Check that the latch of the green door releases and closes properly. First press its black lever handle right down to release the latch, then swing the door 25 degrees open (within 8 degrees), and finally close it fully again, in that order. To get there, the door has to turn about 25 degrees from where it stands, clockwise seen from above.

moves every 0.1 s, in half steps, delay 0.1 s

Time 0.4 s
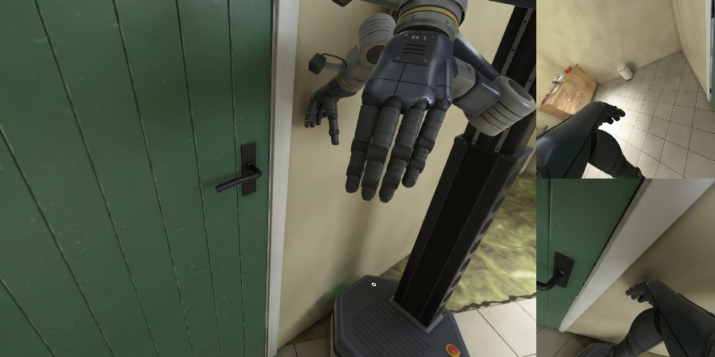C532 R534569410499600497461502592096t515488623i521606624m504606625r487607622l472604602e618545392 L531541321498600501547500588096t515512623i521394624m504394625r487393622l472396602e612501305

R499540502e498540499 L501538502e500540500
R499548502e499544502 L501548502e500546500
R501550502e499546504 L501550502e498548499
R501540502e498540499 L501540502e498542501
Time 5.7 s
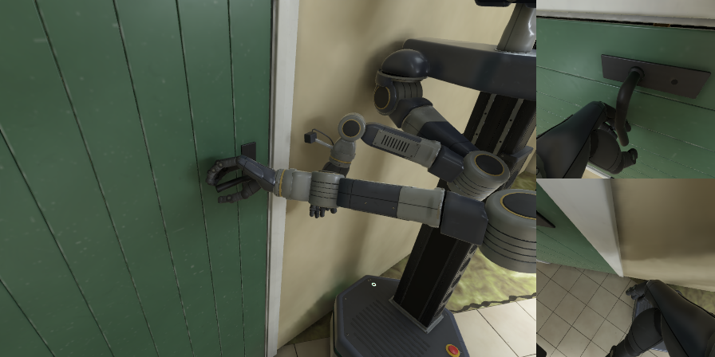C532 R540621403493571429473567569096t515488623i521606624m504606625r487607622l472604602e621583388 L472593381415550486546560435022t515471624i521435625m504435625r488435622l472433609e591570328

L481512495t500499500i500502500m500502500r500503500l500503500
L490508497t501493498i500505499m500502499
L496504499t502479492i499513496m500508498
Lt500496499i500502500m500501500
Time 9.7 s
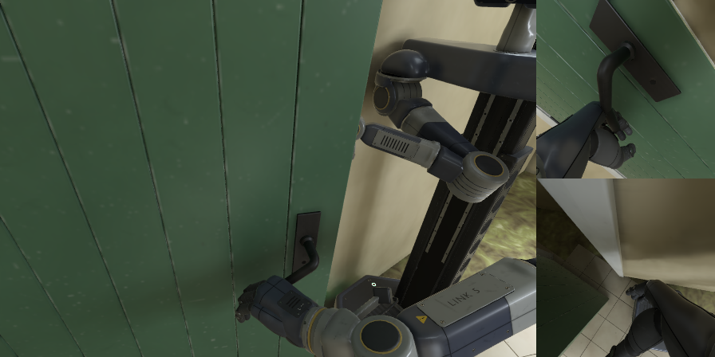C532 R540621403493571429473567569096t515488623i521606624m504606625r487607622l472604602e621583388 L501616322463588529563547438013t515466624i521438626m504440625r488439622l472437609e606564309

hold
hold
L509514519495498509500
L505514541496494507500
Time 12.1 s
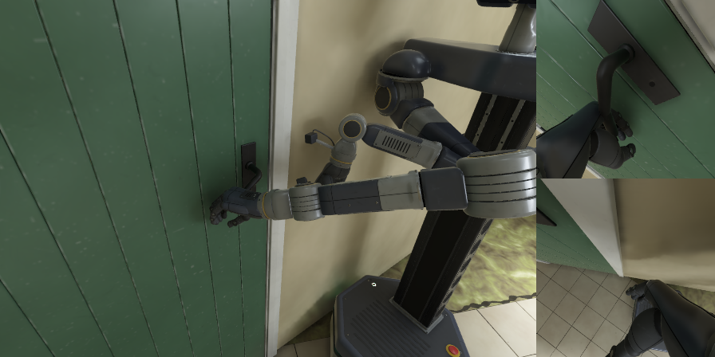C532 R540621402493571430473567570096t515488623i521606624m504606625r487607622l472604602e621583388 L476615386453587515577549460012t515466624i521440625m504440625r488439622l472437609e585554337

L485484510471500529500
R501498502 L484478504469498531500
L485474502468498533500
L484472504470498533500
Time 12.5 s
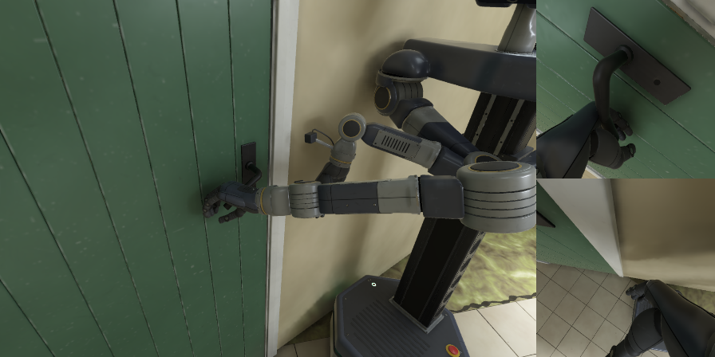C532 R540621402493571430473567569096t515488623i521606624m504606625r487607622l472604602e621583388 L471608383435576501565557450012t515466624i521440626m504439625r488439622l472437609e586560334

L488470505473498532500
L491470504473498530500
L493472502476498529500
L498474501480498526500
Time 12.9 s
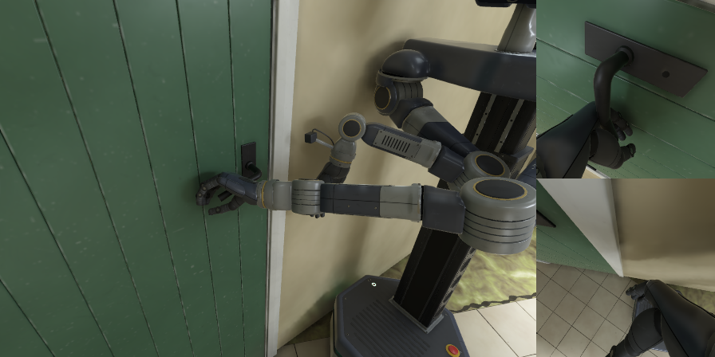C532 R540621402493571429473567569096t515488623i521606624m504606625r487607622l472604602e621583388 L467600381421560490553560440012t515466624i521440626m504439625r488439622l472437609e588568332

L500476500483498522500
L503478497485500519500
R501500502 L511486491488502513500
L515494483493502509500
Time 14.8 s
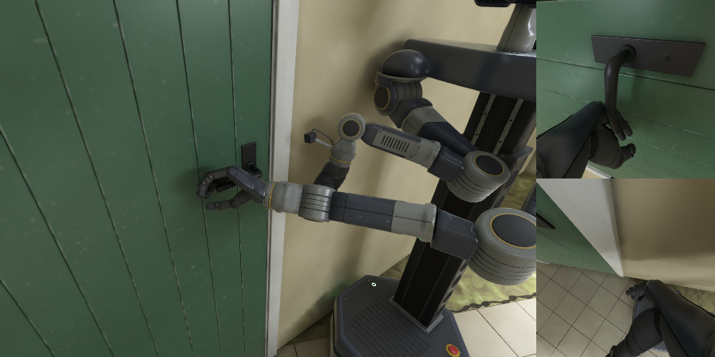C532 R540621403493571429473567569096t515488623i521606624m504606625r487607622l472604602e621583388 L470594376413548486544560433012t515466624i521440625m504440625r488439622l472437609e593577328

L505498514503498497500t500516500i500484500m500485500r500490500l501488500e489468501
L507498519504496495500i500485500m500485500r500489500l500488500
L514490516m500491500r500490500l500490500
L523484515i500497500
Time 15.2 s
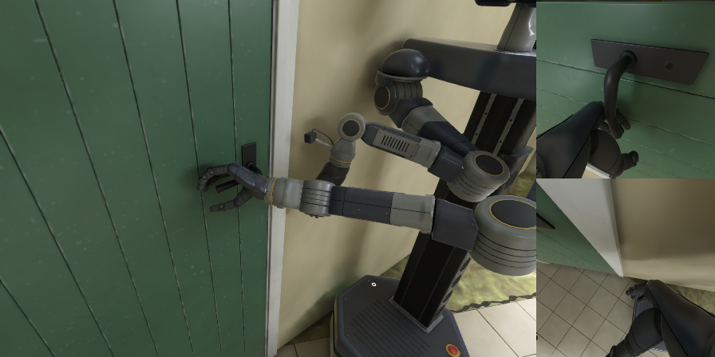C532 R540621403493571429473567569096t515488623i521606624m504606625r487607622l472604602e621583388 L472593380414550485546560435043t515482624i521424626m504424625r488426622l472422610e591569327

L532474513
L544470512
L556468507
L566470493t500506500i500494500m500494500r500494500l500495500e528450458
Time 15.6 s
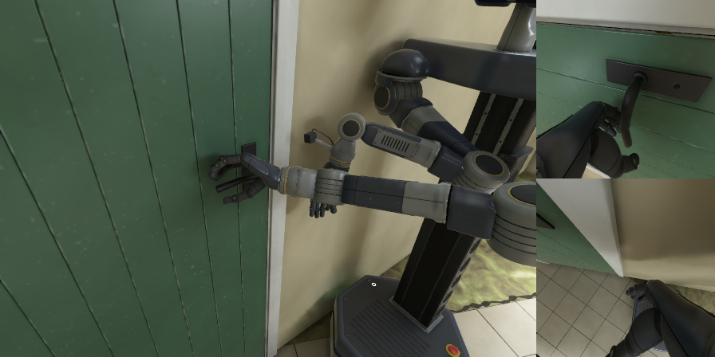C532 R540621403493571429473567569096t515488623i521606624m504606625r487607622l472604602e621583388 L480588382414550485546560435044t515482624i521424626m504424625r488424622l472421610e594559322

L574474466t500507500i500493500m500493500r500493500l500494500e546456444
L576480442m500494500r500494500l500494499e561474436
L574488427e575494431
L563494428e577504438
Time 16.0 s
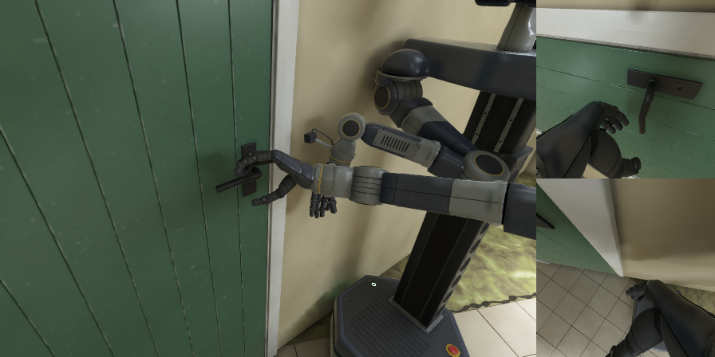C532 R540621403493571429473567569096t515488623i521606624m504606625r487607622l472604602e621583388 L498583368414550485546560435057t515489624i521417626m504417625r487417622l472414609e607553308

L545496444
L527498464
L511498484
hold
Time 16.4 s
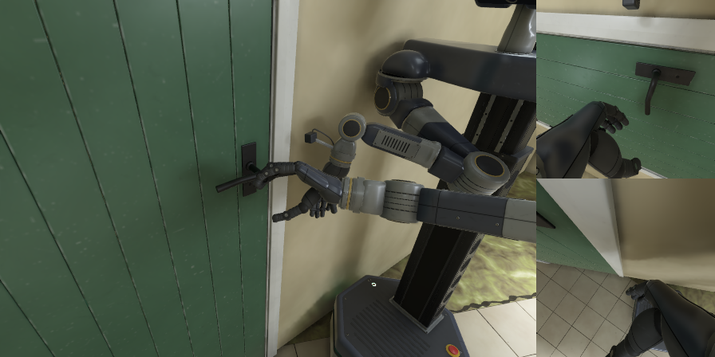C532 R540621403493571429473567569096t515488623i521606624m504606625r487607622l472604602e621583388 L503583361414550486546560435057t515489624i521417625m504417625r487417622l472414609e616554301

hold
hold
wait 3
L499500502
hold
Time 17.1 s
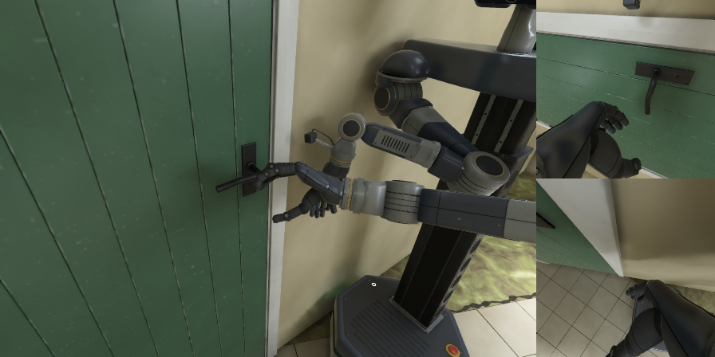C532 R540621403493571429473567569096t515488623i521606624m504606625r487607622l472604602e621583388 L503583361414550486546560435057t515489624i521417625m504417625r487417622l472414609e616555302

hold
hold
hold
hold
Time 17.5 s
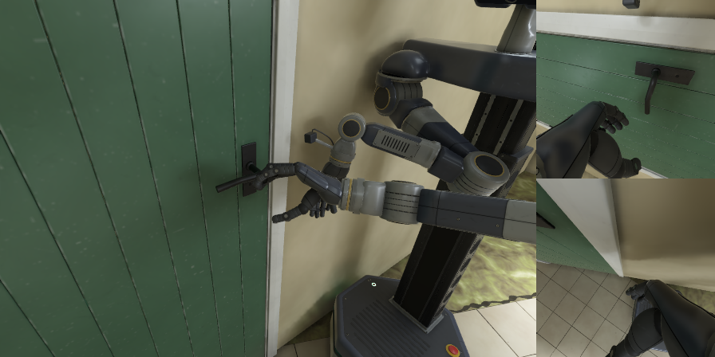C532 R540621403493571429473567569096t515488623i521606624m504606625r487607622l472604602e621583388 L503583361414550486546560435057t515489624i521417625m504417625r487417622l472414609e616555302

hold
hold
hold
hold
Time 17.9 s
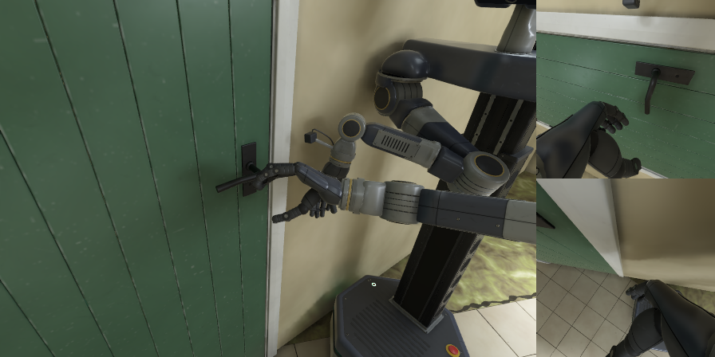C532 R540621403493571429473567569096t515488623i521606624m504606625r487607622l472604602e621583388 L503583361414550486546560435057t515489624i521417625m504417625r487417622l472414609e616555302

done
